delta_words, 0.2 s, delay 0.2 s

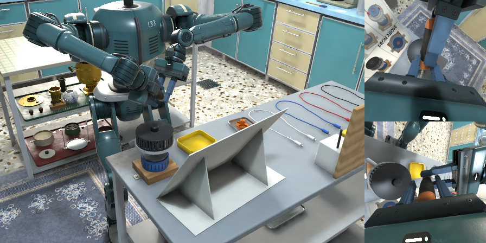R -70 535 1050, 36 67 65, 32 -74 58, 49. L -56 550 1067, -31 79 -54, -87 -1 49, 26. Base. Camera 822, 1 51 86, 100 -2 0

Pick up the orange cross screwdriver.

R up 1 near 1 close 40 L right 0 close 26 B500500500
